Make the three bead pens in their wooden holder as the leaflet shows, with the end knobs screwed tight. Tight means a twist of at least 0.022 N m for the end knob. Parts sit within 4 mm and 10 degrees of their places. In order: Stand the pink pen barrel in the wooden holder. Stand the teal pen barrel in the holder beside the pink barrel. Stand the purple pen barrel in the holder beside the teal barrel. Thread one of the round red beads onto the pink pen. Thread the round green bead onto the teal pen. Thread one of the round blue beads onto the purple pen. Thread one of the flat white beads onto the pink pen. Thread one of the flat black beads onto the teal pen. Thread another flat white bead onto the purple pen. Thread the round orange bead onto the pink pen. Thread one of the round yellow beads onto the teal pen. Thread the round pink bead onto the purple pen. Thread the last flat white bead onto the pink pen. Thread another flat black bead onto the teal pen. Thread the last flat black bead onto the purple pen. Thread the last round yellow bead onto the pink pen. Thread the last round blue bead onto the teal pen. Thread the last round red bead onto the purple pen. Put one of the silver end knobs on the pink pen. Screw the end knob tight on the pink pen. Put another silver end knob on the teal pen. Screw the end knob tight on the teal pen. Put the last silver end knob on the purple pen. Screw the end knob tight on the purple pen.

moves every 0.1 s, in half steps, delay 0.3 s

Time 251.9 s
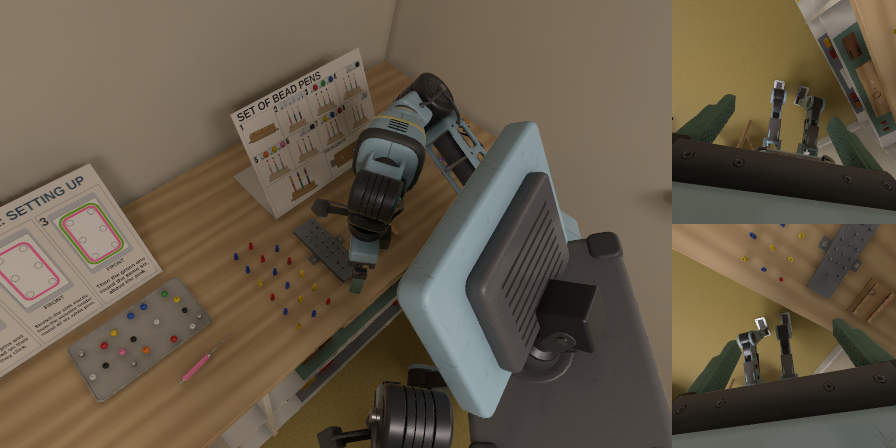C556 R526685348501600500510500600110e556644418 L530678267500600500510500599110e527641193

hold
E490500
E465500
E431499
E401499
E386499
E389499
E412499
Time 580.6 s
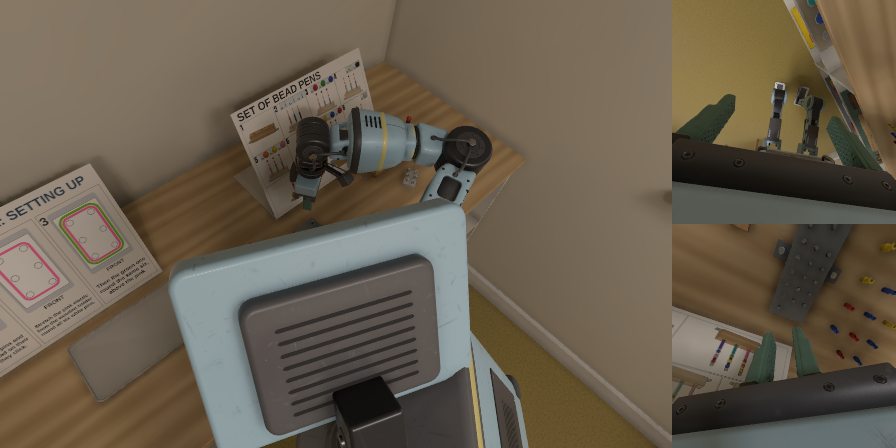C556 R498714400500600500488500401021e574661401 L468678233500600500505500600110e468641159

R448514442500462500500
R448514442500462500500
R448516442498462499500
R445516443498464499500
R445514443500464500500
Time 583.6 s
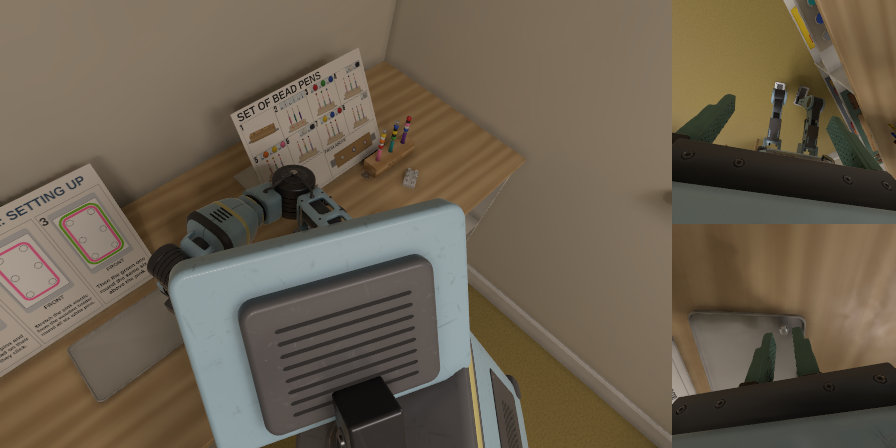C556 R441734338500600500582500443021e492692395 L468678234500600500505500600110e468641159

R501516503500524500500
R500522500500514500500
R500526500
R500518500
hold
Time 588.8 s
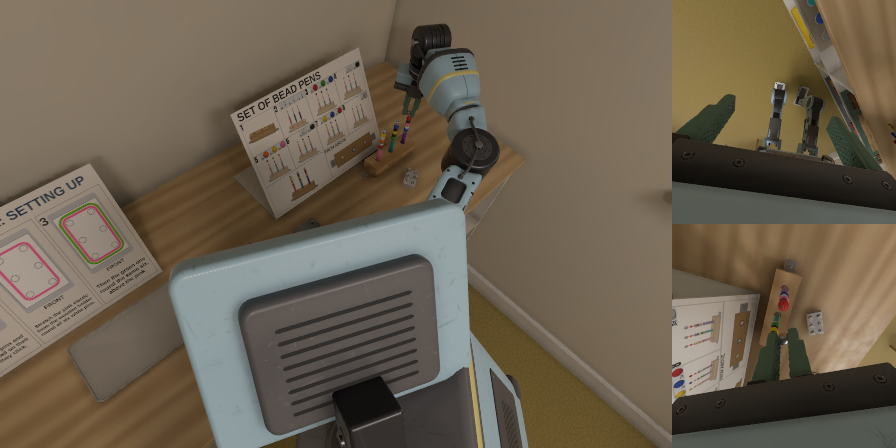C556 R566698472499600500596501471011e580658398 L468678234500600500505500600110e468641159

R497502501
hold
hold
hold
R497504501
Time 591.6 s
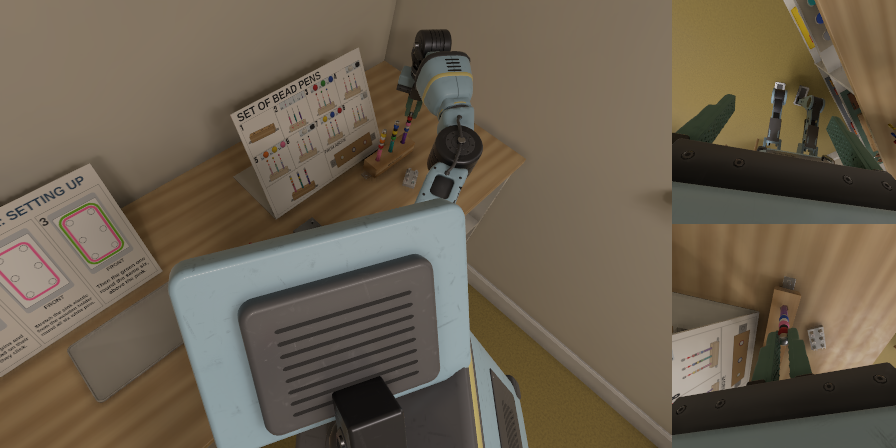C556 R569704477500600500587500451011e575662401 L468678233500600500505500600110e468641159

R502500501498604499500
R500500500498604499500e497504501
R500502500500604500500
R500502500500604500500
R500500500498604499500
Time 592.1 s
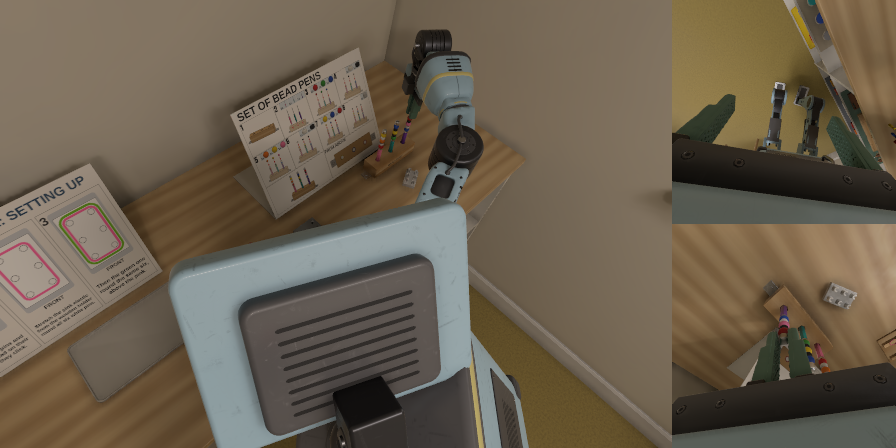C556 R569704477500600500517500401011e575661401 L468678233500600500505500600110e468641159

R500500500498604499500
R500500500500604500500
R500500500500604500500e503506499
R500500500499604502500
R500502500497604501500
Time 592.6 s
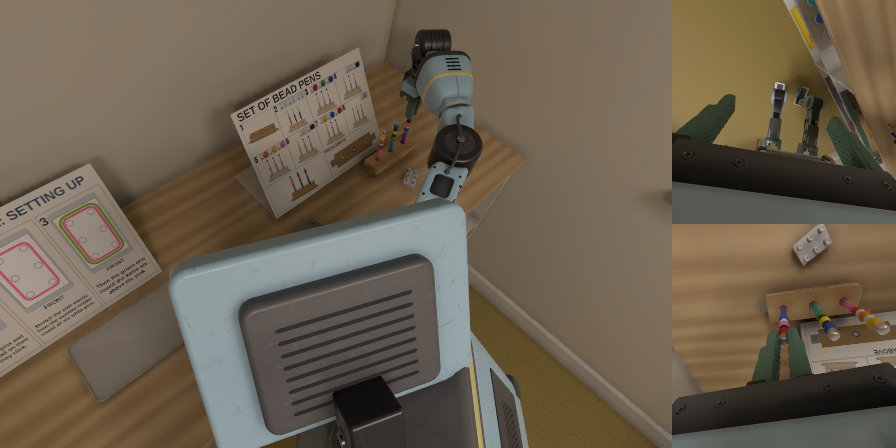C556 R569704477500600500421500439011e575660401 L468678234500600500505500600110e468641159

R500500500498604499500
R498500499498604499500
R500500500500604500500
R500500500500604500500
R500500500500604500500e502506501
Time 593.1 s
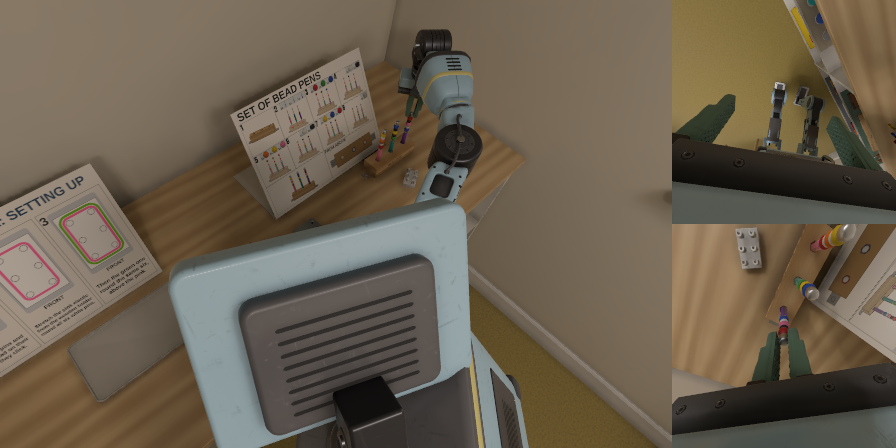C556 R569704477500600500405500532011e575660401 L468678233500600500505500600110e468641159

R500500500498604499500
R500500500497604501500
R500500500500604500500
R500500500500604500500
R500500500500604500500
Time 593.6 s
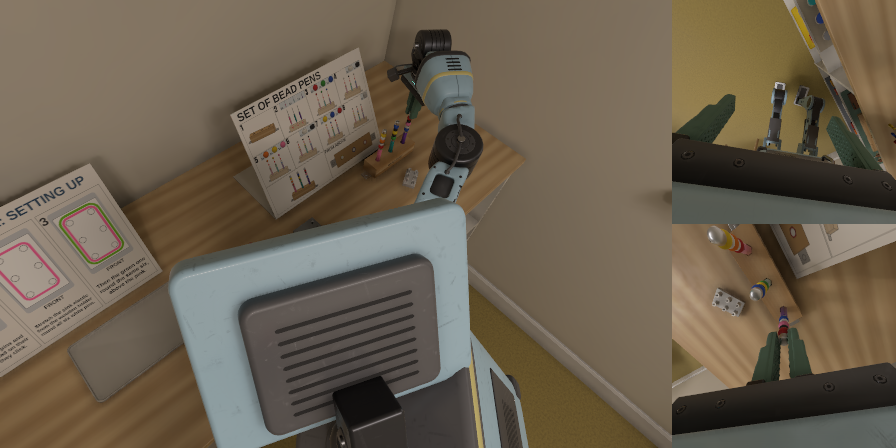C556 R569704477500600500465500594011e575660401 L468678234500600500505500600110e468641159

R500500500497604501500
R500500500497604501500e498504499
R500500500500598500500
R498500499500562500500
hold
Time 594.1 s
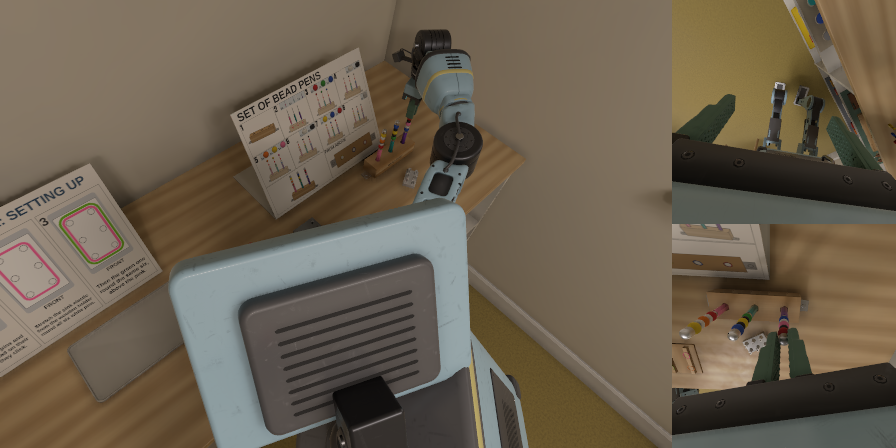C556 R569704477500600500567500575011e575659401 L468678233500600500505500600110e468641159

hold
hold
R500500500500500500510
hold
hold
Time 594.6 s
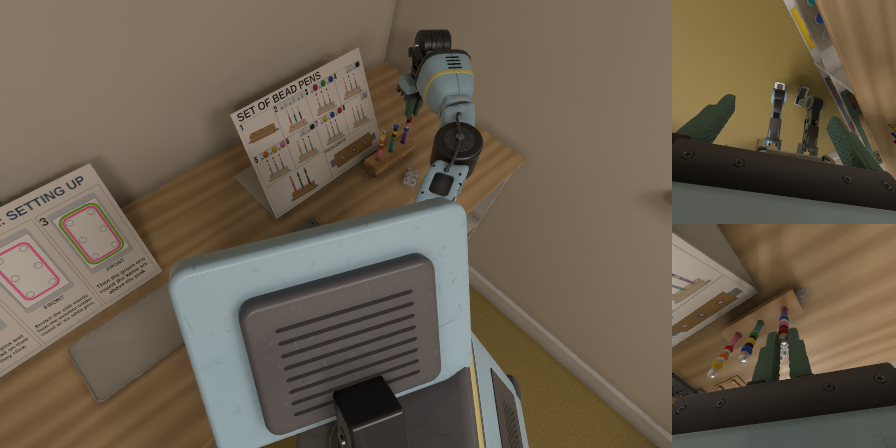C556 R569704477500600500589500545011e575659400 L468678234500600500505500600110e468641159

hold
R500500500500476500500
R500500500500432500500
R500500500500402500500
R500500500500392500500
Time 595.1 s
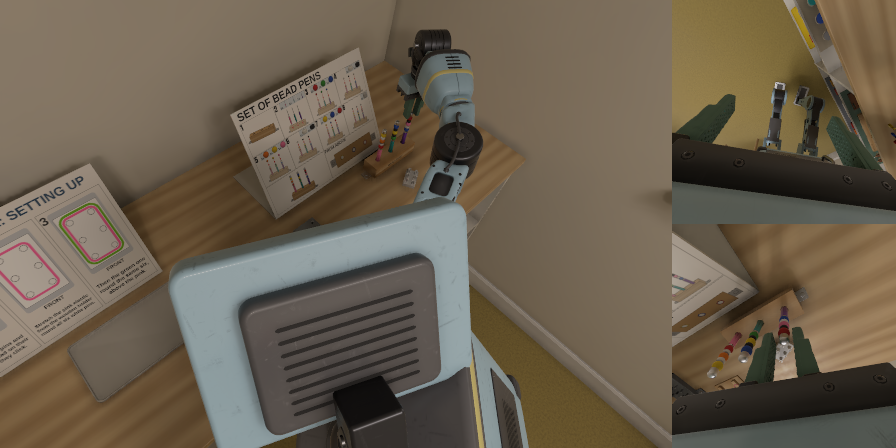C556 R569704477500600500588500547021e575659400 L468678233500600500505500600110e468641159

R500500500502392501500e502508501
R500500500502392501500
R500500500500390500500
R501500498501390498500
R500500500502392501500
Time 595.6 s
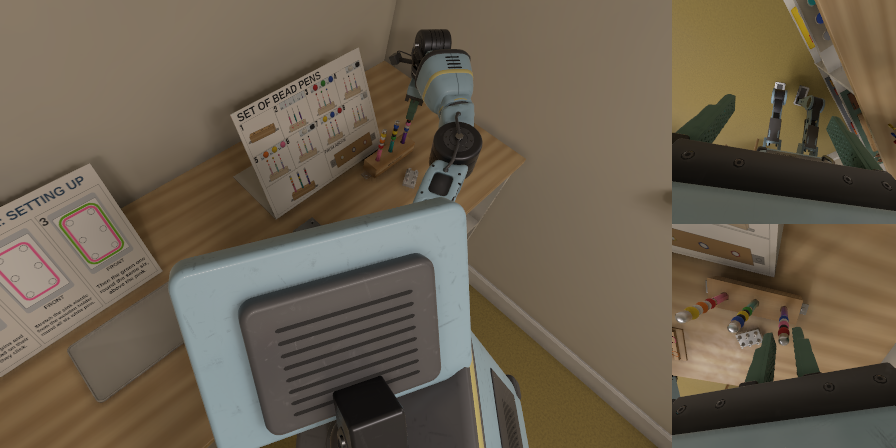C556 R569704477500600500525500597021e575659401 L468678233500600500505500600110e468641159

R500500500502392501500
R500500500500392500500e499510502
R500500500501392498500
R500500500502390501500
R500500500502390501500
